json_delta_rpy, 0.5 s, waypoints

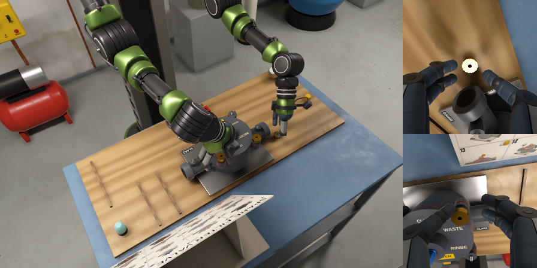R 665 -82 158, 0 0 -100, -5 -100 0, 37, tips 0 -30 146, 12 25 146, -12 24 146. L 614 204 61, 0 0 -100, 83 -55 0, 36, tips 0 27 145, 12 -26 146, -12 -26 147. Base. Camera 1060 -339 903, -54 28 -79, 52 86 -5

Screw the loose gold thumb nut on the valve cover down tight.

{"right": {"position": {"x": -32.8, "y": -18.5, "z": 0.3}, "rotation": {"roll": 0.0, "pitch": -0.1, "yaw": -0.2}, "grip": 0.26, "thumb": {"thumb_x": 0.0, "thumb_y": 5.6, "thumb_z": -1.1}, "index": {"index_x": 0.0, "index_y": -0.6, "index_z": 0.0}, "middle": {"middle_x": 0.0, "middle_y": 0.1, "middle_z": -0.1}}, "left": {"position": {"x": -0.2, "y": -0.9, "z": 0.8}, "thumb": {"thumb_x": 0.0, "thumb_y": -0.4, "thumb_z": -0.1}, "index": {"index_x": 0.0, "index_y": 0.4, "index_z": -0.1}, "middle": {"middle_x": 0.0, "middle_y": 0.6, "middle_z": -0.1}}, "base": {"forward": 0.1, "left": 0.0, "turn_left": 0.0}}
